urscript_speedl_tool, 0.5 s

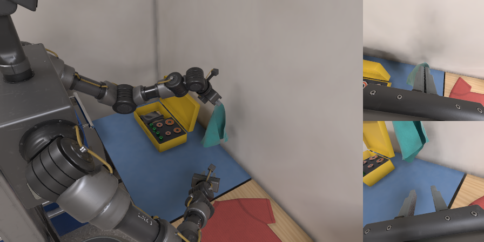R 150 947 744, 25 50 83, 96 -5 -26, 35. L 185 704 959, 55 76 33, 51 0 -86, 1. Base. Camera 1072, 2 65 76, 100 -3 0

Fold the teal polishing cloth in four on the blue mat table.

speedl(in_tool([0.000, 0.000, 0.000, 0.00, 0.00, 0.00]), a=5) # right
rq_move(174) # right
speedl(in_tool([0.000, 0.000, 0.000, 0.00, 0.00, 0.00]), a=5) # left
rq_move(255) # left
set_base([0.000, 0.000, 0.000])
